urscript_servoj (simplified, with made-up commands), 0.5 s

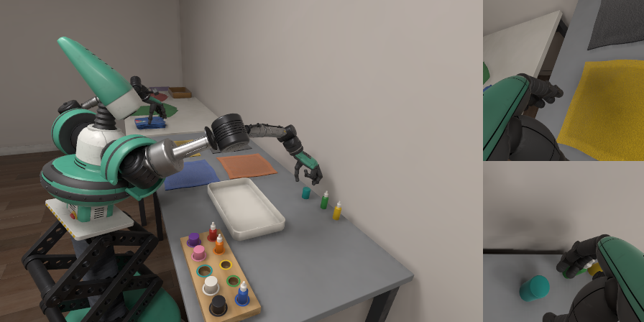R joints -38 138 28 67 91 -63 81, 650 -499 910, -2 0 -100, 45 -89 0, 51, tips 15 14 124, 24 80 125, 7 80 125, -10 40 66, -22 39 60. L joints 97 79 -56 121 72 -92 52, 499 325 1013, 1 -1 -100, -97 -26 0, 96, tips 15 12 123, 21 -106 124, 4 -106 125, -13 -107 122, -28 -104 102. Torso joints 155. Base. Camera -285 -909 1446, 70 57 -43, 65 -76 5
right: servoj([-0.6595, 2.4004, 0.4860, 1.1752, 1.5969, -1.1076, 1.4087])
right: rq_move(119)
right: set_thumb([0.015, 0.014, 0.124])
right: set_index([0.024, 0.080, 0.125])
right: set_middle([0.007, 0.080, 0.125])
right: set_ring([-0.010, 0.040, 0.066])
right: set_little([-0.022, 0.039, 0.060])
left: servoj([1.7000, 1.3793, -0.9857, 2.1152, 1.2634, -1.6026, 0.9162])
left: rq_move(0)
left: set_thumb([0.015, 0.012, 0.123])
left: set_index([0.021, -0.106, 0.124])
left: set_middle([0.004, -0.106, 0.125])
left: set_ring([-0.013, -0.107, 0.122])
left: set_little([-0.028, -0.104, 0.102])
set_torso([0.155])
set_base([0.000, 0.000, 0.0000])

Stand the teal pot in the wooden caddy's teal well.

right: servoj([-0.8381, 2.4165, 0.5741, 1.0555, 1.5529, -1.0687, 1.4417])
right: set_thumb([0.015, 0.013, 0.124])
right: set_little([-0.021, 0.039, 0.059])
left: servoj([1.7007, 1.3793, -0.9848, 2.1146, 1.2650, -1.6033, 0.9155])
set_base([0.000, 0.000, 0.0003])
